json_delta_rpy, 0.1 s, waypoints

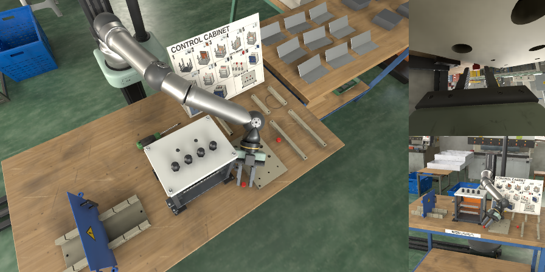R 847 157 25, 63 -50 -60, 62 79 0, 33. Base. Camera 935 -81 750, -40 26 -88, 52 86 2

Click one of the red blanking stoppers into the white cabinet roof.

{"arm": {"position": {"x": 0.0, "y": -0.2, "z": 0.8}, "rotation": {"roll": 0.7, "pitch": 0.1, "yaw": -0.5}, "grip": 0.00}, "base": {"forward": 0.0, "left": -0.3, "turn_left": 0.0}}
